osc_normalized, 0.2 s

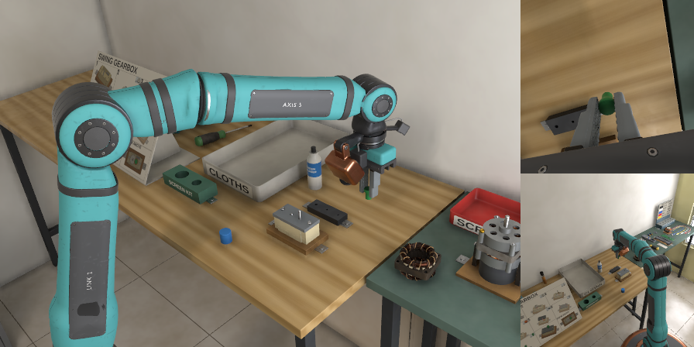R 702 -259 84, 0 0 -100, -12 -99 0, 18. Camera -139 -850 762, 57 64 -52, 71 -70 -9

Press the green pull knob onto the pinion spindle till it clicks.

[-0.242, 0.118, 0.079, 0.000, 0.004, 0.005, 1.00]
